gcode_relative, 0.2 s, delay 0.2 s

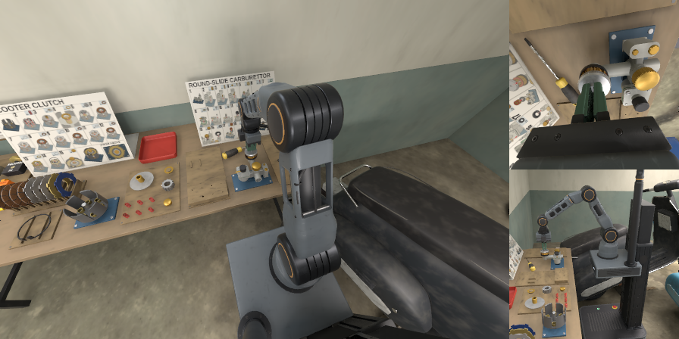R 509 10 114, 0 0 -100, -100 -2 0, 5. Base. Head -17 54. Camera 10 145 650, 57 -17 -80, -29 -96 0

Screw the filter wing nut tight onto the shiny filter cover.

G91 G1 X0.0 Y0.0 Z1.5 A0.0 B0.0 C0.0 S17.4
